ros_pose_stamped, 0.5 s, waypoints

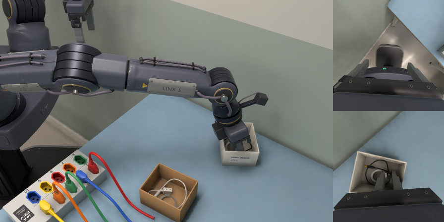R 764 -247 32, 32 -3 -95, 28 -95 12, 20. L 314 40 213, 0 0 -100, 0 -100 0, 110. Camera 596 -797 670, -3 74 -67, 100 4 -1
right_pose: {position: {x: 0.7640, y: -0.2466, z: 0.0320}, orientation: {x: 0.975, y: 0.151, z: 0.159, w: 0.038}}
right_gripper: {position: 0.0199}
left_pose: {position: {x: 0.3142, y: 0.0401, z: 0.2131}, orientation: {x: -1.000, y: -0.001, z: 0.001, w: 0.000}}
left_gripper: {position: 0.1100}

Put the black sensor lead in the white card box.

right_pose: {position: {x: 0.7589, y: -0.2456, z: 0.0611}, orientation: {x: 0.975, y: 0.152, z: 0.159, w: 0.038}}
left_pose: {position: {x: 0.3140, y: 0.0406, z: 0.2131}, orientation: {x: -1.000, y: -0.001, z: 0.000, w: 0.000}}
